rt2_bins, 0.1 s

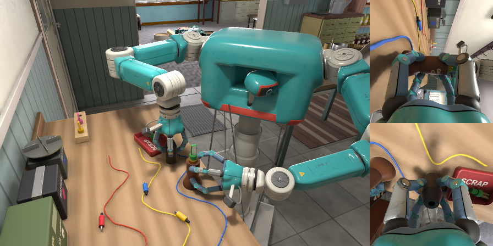R 462 -164 47, 1 0 -100, -89 -45 -1, 29, tips 0 -21 122, 22 0 122, 0 22 122, -21 0 122. L 522 -55 54, 11 -99 -7, 72 3 69, 44, tips 0 29 122, 28 0 123, 0 -28 123, -32 0 122. Base. Camera 991 122 521, -77 -35 -53, -42 91 1

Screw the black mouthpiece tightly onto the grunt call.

0 128 128 135 128 128 128 225 128 128 128 128 128 128 128 128 128 128 128 128 128 128 128 128 128 128 197 128 128 128 128 128 128 128 128 128 128 128 128 128 128 128
